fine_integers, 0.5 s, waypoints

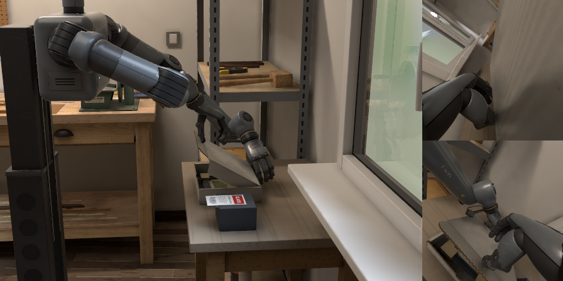R 467 106 187, 0 -1 -100, 96 28 0, 42, tips 17 18 124, 26 76 125, 6 76 125, -15 76 121. L 641 121 36, 28 -12 -95, -21 96 -18, 28, tips 17 -25 124, 25 -68 125, 6 -69 125, -15 -69 121. Base. Camera 446 -1736 699, 1 96 -27, 100 -1 0
46687,10591,18710,18803,25134,-91,4204,1672,1771,12403,2620,7614,12479,560,7637,12466,-1518,7601,12109,64059,12066,3565,-3380,28415,-2183,2751,1718,-2454,12392,2545,-6833,12505,560,-6877,12492,-1452,-6875,12115,0,0,0

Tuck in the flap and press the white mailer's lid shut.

44989,10439,16419,18809,25142,-89,4229,1626,1726,12373,2648,7629,12482,560,7634,12465,-1562,7579,12105,64043,12054,3548,-3403,28400,-2189,2694,1718,-2553,12292,2540,-6791,12506,560,-6882,12489,-1471,-6878,12112,8,0,-2
